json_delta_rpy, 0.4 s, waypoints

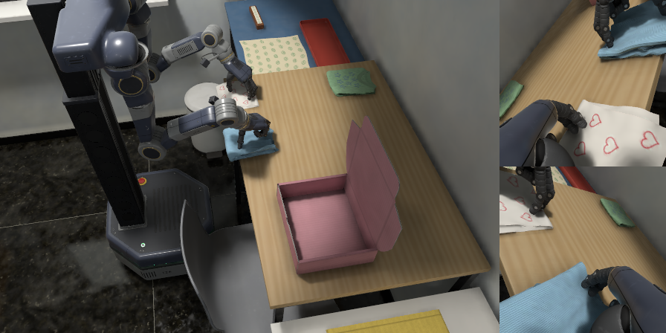R 426 -199 881, 1 0 -100, 85 53 1, 95, tips 15 -10 124, 24 102 124, 6 98 125, -10 40 66, -21 39 60. L 422 45 876, 1 -1 -100, -79 61 -1, 73, tips 15 -3 124, 24 -90 125, 6 -91 125, -10 -40 66, -21 -39 60. Base. Camera 257 -1221 1996, 10 62 -78, 99 -17 -1

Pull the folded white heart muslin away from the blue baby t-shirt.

{"right": {"position": {"x": -1.7, "y": -0.4, "z": -1.0}, "rotation": {"roll": 0.1, "pitch": -0.1, "yaw": 0.0}, "grip": 0.71, "thumb": {"thumb_x": 0.5, "thumb_y": 17.6, "thumb_z": 2.6}, "index": {"index_x": -0.1, "index_y": -12.0, "index_z": 1.9}, "middle": {"middle_x": 0.0, "middle_y": -8.0, "middle_z": 0.0}, "ring": {"ring_x": 0.0, "ring_y": 0.0, "ring_z": -3.0}, "little": {"little_x": 1.0, "little_y": 0.0, "little_z": -3.0}}, "left": {"position": {"x": -0.2, "y": 0.2, "z": -1.3}, "rotation": {"roll": 0.0, "pitch": -0.1, "yaw": 0.0}, "grip": 0.75, "thumb": {"thumb_x": 0.3, "thumb_y": -0.7, "thumb_z": 0.1}, "index": {"index_x": 0.0, "index_y": 0.7, "index_z": 0.0}, "middle": {"middle_x": 0.0, "middle_y": 0.1, "middle_z": 0.6}, "ring": {"ring_x": -0.1, "ring_y": -0.6, "ring_z": -0.8}, "little": {"little_x": 0.2, "little_y": 0.0, "little_z": 0.1}}, "base": {"forward": -0.1, "left": 0.0, "turn_left": 0.0}}
